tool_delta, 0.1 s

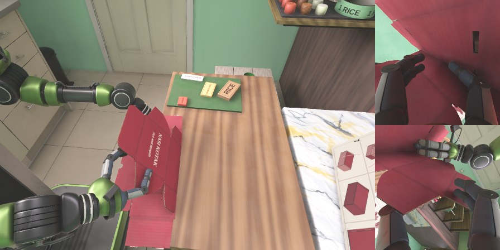R -140 504 309, 41 20 89, -74 -50 45, 64, tips 0 -41 145, 12 40 147, -12 41 147. L -92 630 421, 37 51 -78, 56 55 62, 47, tips 0 31 145, 12 -33 147, -12 -33 147. Base. Camera 663, -1 75 66, 100 1 0

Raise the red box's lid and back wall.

R459459503497508513501t500499501i500500500m500500500 L509504505501502497532t500532500i500500500m500500500 B500500500
